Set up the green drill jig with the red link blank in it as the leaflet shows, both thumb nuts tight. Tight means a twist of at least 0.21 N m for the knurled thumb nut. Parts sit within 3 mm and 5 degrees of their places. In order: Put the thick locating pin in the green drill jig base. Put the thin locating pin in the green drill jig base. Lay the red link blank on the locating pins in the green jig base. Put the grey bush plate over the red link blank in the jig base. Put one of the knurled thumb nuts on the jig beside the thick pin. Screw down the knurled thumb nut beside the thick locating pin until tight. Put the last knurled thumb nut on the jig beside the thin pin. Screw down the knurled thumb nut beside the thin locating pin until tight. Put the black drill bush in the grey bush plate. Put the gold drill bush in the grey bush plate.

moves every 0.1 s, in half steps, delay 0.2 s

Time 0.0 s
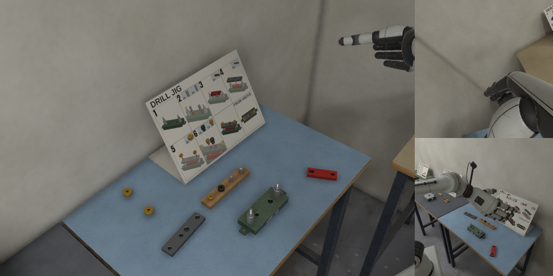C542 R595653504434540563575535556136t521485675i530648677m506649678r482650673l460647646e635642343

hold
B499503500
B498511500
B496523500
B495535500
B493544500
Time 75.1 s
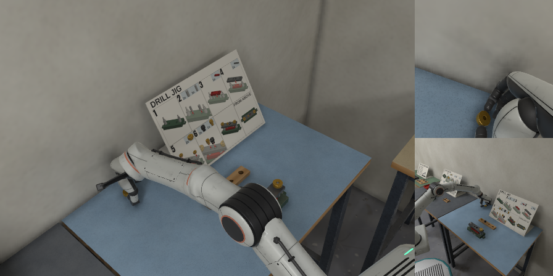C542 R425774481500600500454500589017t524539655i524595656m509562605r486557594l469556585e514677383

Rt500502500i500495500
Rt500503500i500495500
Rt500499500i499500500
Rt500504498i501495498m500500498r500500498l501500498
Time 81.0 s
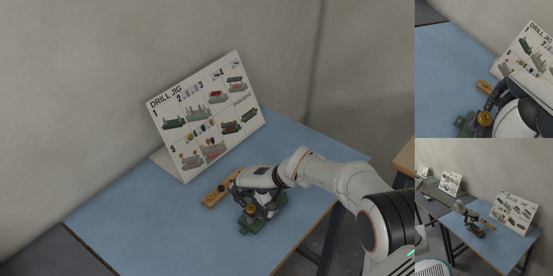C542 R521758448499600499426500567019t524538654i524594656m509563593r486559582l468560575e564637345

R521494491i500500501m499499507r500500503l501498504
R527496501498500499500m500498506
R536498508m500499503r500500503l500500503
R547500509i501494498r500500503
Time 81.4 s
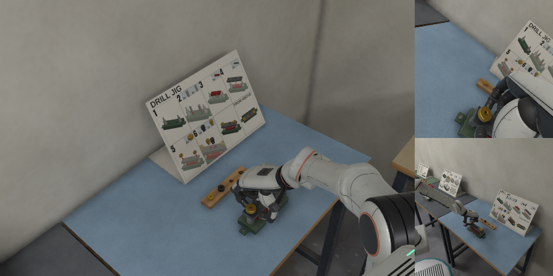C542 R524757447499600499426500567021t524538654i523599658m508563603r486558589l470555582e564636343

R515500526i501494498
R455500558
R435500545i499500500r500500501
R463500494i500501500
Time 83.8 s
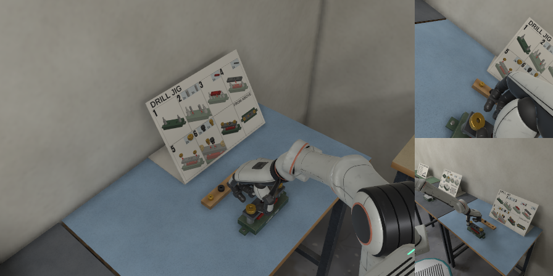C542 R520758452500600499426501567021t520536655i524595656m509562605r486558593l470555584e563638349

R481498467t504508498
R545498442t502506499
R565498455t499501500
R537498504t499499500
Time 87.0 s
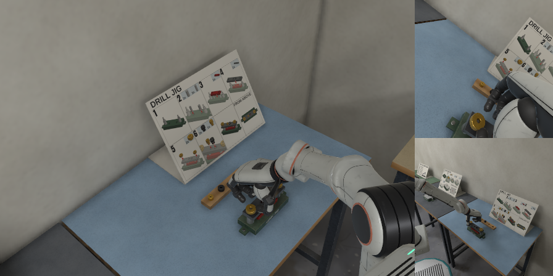C542 R520758451500600499426501567021t520535656i524595656m509562605r486558593l470555584e563638349

R481498467t505509498
R545498442t502507498
R565498455t499501500
R537498504t498498500
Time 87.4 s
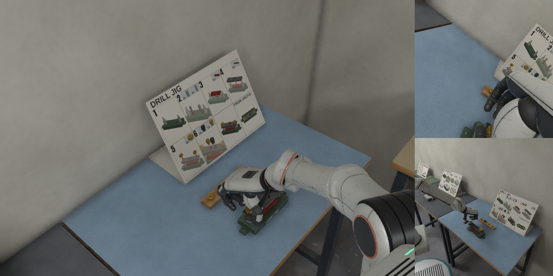C542 R515758443500600499426501567017t526540654i524595656m509562605r486558593l470555584e563636343

R519502540
R529502547
R550502543
R558502522i500493499
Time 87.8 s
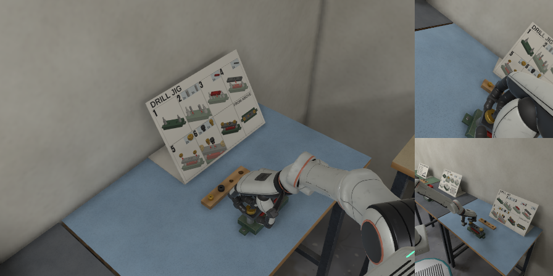C542 R522758444499600499426500567020t524539654i525599657m509562605r486558593l470555584e564636340

R542500507i500492498
Ri500497499
Ri500500499
Ri500501500
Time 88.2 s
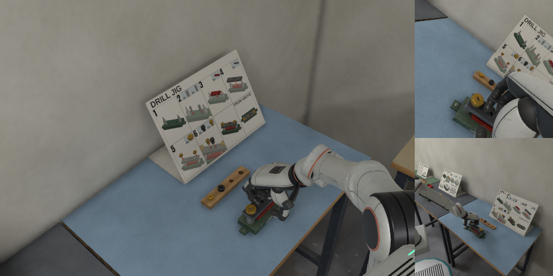C542 R532758449499600499426500567018t524538654i524594656m509562605r486558593l470555584e565637345

hold
R503498499
R494498508
R456498540
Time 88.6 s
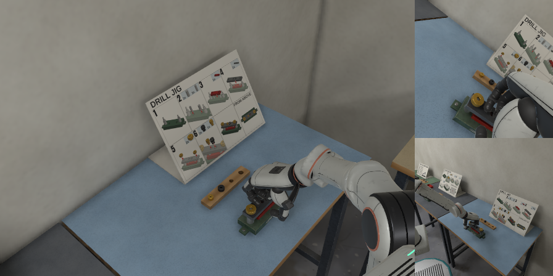C542 R531758449500600499426501567018t524539654i524594656m509562605r486558593l470555584e565637345

R429500557
R448502517
R477498472
R481494451
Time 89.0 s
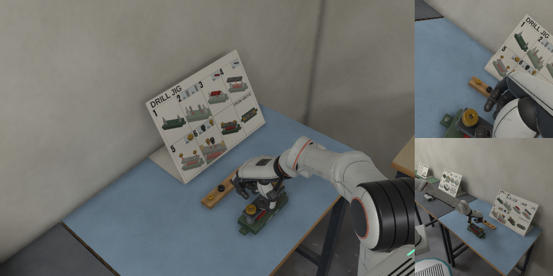C542 R522758457500600498426502567018t524539654i524594656m509562605r486558593l470555584e563638352

R466498453t503501500
R452498467t506505500
R459498476
R515498456t503508498
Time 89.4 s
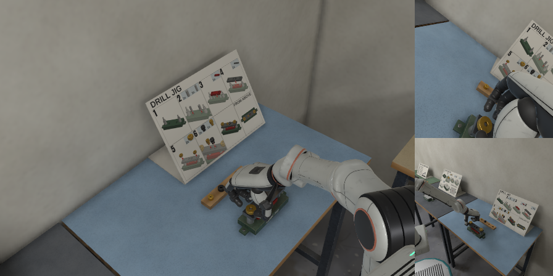C542 R517758448500600499426501567024t522533656i524594656m509562605r486558593l470555584e563637346

R562500440t501503499
R553498476t499500500
R525500525
R523502546t499498500
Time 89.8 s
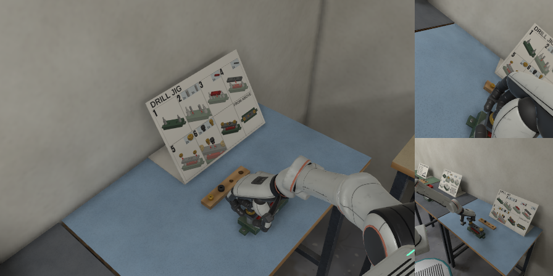C542 R520758439500600500426500567016t526541654i524594656m509562605r486558593l470555584e564636338

R539500546t499499500
R555500532
R545500522i500493499
R487498541i500494499
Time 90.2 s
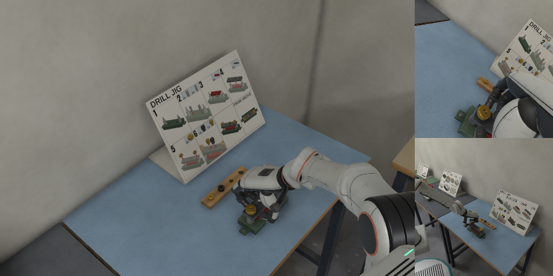C542 R526758448500600499426501567020t524539655i524600658m509562605r486558593l470555584e564636343

R439500558i500498500
R447502522i500500499
R477498472i500501500
R481494451
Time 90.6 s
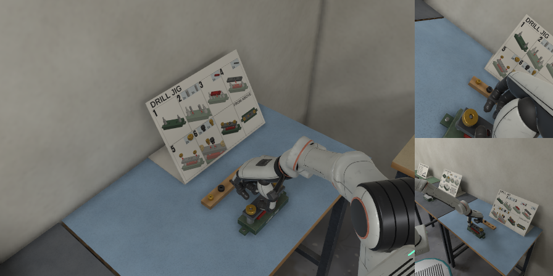C542 R522759457500600498426502567017t524539655i524594657m509562605r486558593l470555584e563638352

R466496453t503500500
R451498469t506504499
R459498476t506508498
R515498456t503508498
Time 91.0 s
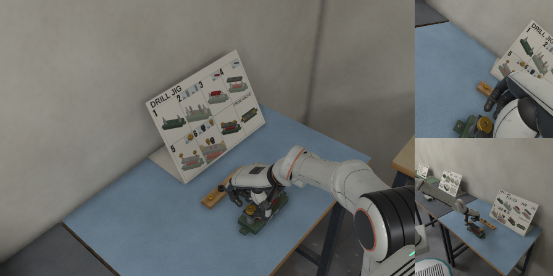C542 R517758448500600499426501567024t522533656i524595657m509562605r486558593l470555584e563637346

R560500439t500502499
R542498477t499499500
R508500523
R506502540
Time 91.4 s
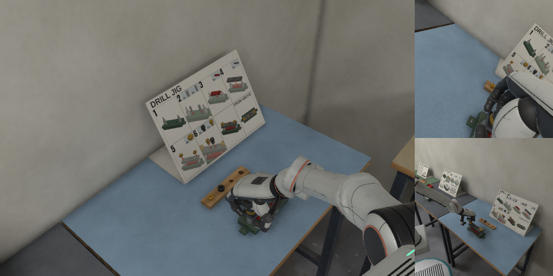C542 R520758439500600500426500568016t526540654i524595657m509562605r486558593l470555584e564636338

R523500533t499499500
R534498521
R540500515i500497499
R546500511
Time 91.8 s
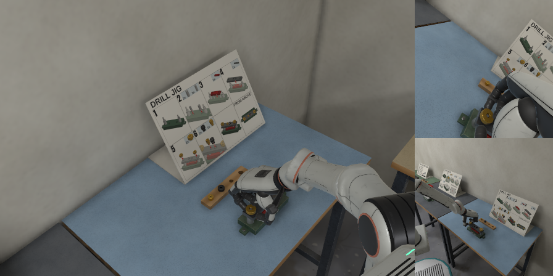C542 R522758446500600499426501567019t525539654i524598657m509562605r486558593l470555584e564636343

R535500514i501493498
R481498540
R438498557i500499500
R446500521t500501500i500501500
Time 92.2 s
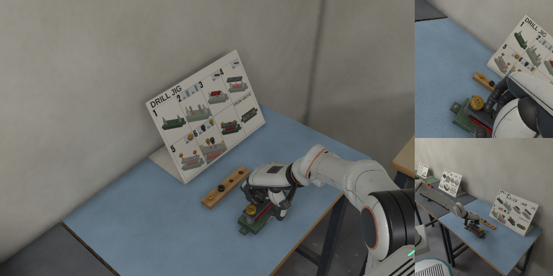C542 R529758450499600499426500568018t524538654i524594656m509562605r486558593l470555584e565637346

R478498473
R490494456
R488498459
R496500473t504502500
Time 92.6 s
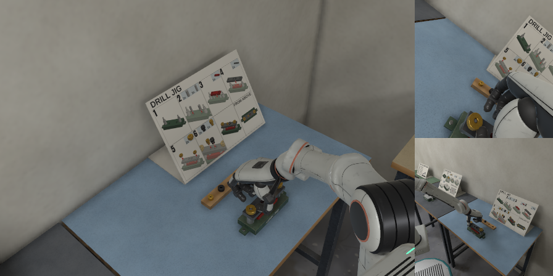C542 R521758453500600499426501567018t521538655i524594656m509562605r486558593l470555584e563638350

R509500482500500500500t505503500
hold
Rt500501500
Rt499500500
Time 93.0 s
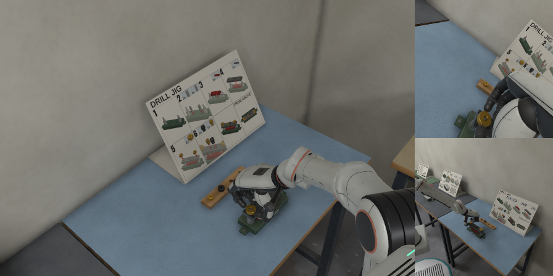C542 R521758448500600499426500567018t525539655i524594656m509562605r486558593l470555584e563637345

R501498498
Rt499502500i500497501
R501498498500502500500t500505500i500496501
R501500498500504500500i500495500
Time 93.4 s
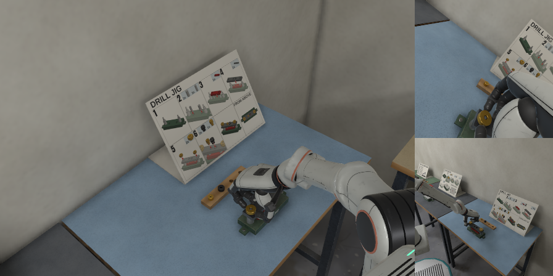C542 R521758448500600499426501567017t525539655i524594656m509562605r486558593l470555584e564637345

R501498498500504500500i501494500
R501498498500508500500t500497499i500499499
R501498498500518500500t500504497i501492496m500500498r500500498l501500499
R503498499500526500500t501512495i502487493m500500495r500500496l501501496
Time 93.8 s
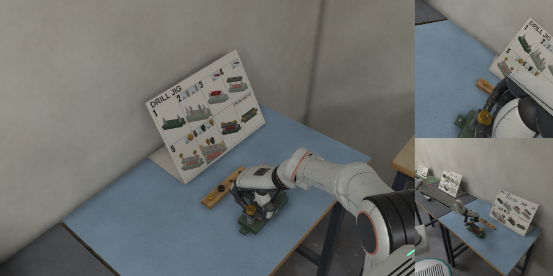C542 R521758448500600499428501569011t525543655i525591658m509562605r486558593l470555584e564637344

R503498499500530500500t501516494i503483492
R504498497500532500500t502515494m500500495r499500496l501501496
R504498497503532499500t502516494i503483492m500500496r499500496l501501497
R504498497503530499500m500500496r500500496l501501497
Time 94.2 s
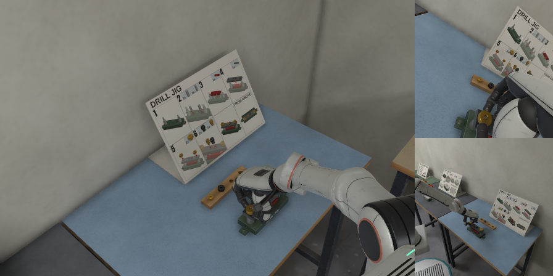C542 R521759448500600498443502582009t524545653i525589656m509562600r486558589l470556581e563636341

R503496499500526500500m500500496r500501496l500501497
R501496498500522500500t503515494m500500496r500501496l500500497
R503498499501522498500m500500496r500501496l500501497
R503498499501522498500m500501496r500501496l500501497
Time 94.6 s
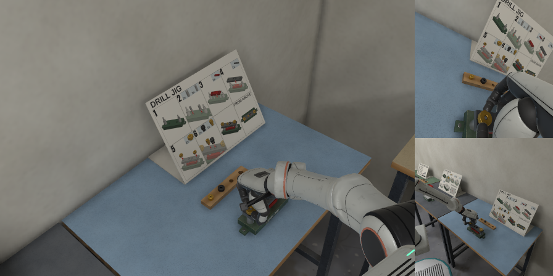C542 R521759447499600498462502593009t523545654i525589656m509562595r486558585l470558577e564636338

R501498498502522501500
R502498496500524500500m500502498r499502498l500501498
R504498497500524500500
R503498499500530500500
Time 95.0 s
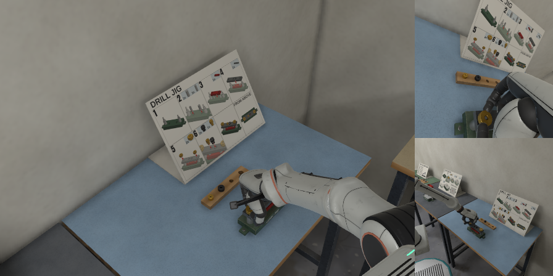C542 R521759447499600499478501597009t522545654i525589656m509563590r486559580l469559573e563636337

R504498497500534500500
R502498496501536498500
R503498499501538498500
R504498497500544500500
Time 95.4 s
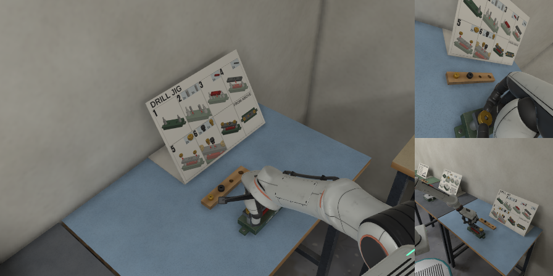C542 R521759447499600499499501600010t522545654i525589656m509564590r486560580l469559572e563636337

R504498497500562500500t507516494i503483493m500500499r500501499
R499498497500578500500
R495498497499586497500
R496500498498588499500
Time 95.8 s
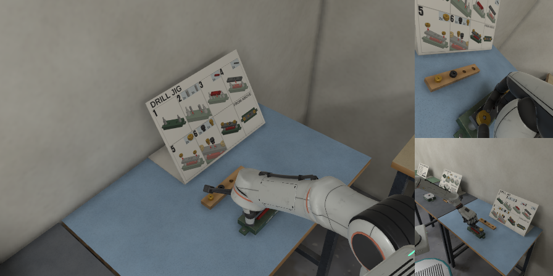C542 R522758447499600500539501592010t521544654i525588656m509564589r486561579l469559572e560636340

R493500501498586499500t508517493i503485493
R492500502496574498500
R492500502496544498500
Rt508515494
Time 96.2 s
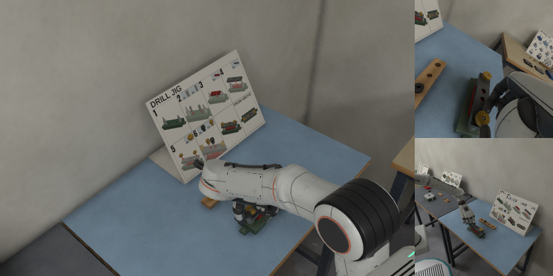C542 R522758446499600501586500551009t518545654i526586656m509564589r486561579l469559572e550640351

hold
hold
R494498508t506510496i501490495
R494496508t502502499i500497499
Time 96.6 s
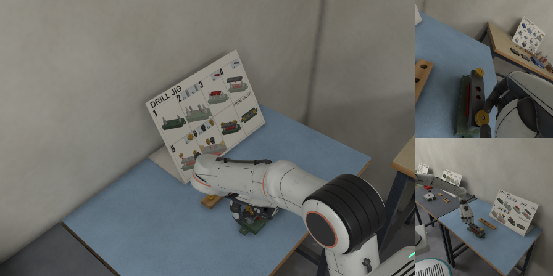C542 R522758446500600501592500540008t517546653i526586656m509564589r486561579l469559572e546642356

Rt501499500i500501500
R493494505t502499500
Rt501499500i500501500
Rt501498500i501501499
